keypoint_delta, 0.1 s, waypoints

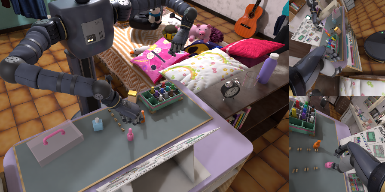R -39 714 604, 0 100 0, 100 0 4, 24, tips 15 27 125, 24 66 125, 6 67 126, -10 41 67, -21 39 60. L 197 670 1093, 0 100 0, 54 0 84, 24, tips 15 -27 124, 24 -66 125, 6 -66 125, -10 -40 66, -21 -39 60. Base. Camera 831, 2 68 73, 100 -3 0

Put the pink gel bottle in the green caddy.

R496504488494499498503499500t500500500i500501500m500500500r500500498l499500499 L500500500497500496502500503t500500500i500500500m500500500l499500499 B500500500
